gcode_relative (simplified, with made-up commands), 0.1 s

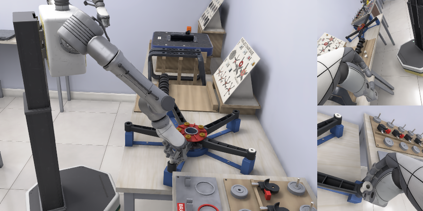R 321 -672 918, -1 18 -98, 58 -80 -15, 19, tips 15 31 134, 26 67 135, 7 66 134, -11 47 60. L 365 578 1093, 0 0 -100, -17 99 0, 4, tips 17 -36 122, 19 -66 124, 7 -47 80, -11 -43 71. Base. Camera -117 -1516 1620, 36 81 -46, 92 -38 4

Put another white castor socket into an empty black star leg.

T1 G91 G1 X0.0 Y-0.7 Z-0.9 A0.0 B0.0 C0.0 S3.6
T1 M100 (thumb) -1.0 -0.1 0.0
T2 G91 G1 X0.0 Y0.0 Z0.0 A0.0 B0.0 C0.0 S3.6
